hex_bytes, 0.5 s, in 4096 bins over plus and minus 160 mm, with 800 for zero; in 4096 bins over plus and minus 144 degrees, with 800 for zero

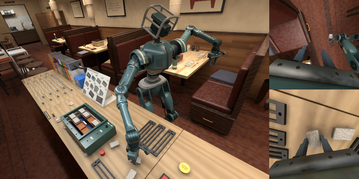R -66 789 453, 0 100 0, -27 0 -96, 42. L 723 575 1255, 0 100 1, -96 0 -29, 52. Base. Camera 814, -5 54 84, 100 9 0

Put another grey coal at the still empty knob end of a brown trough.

816801803800800800B7C80080080080080080086E800800800
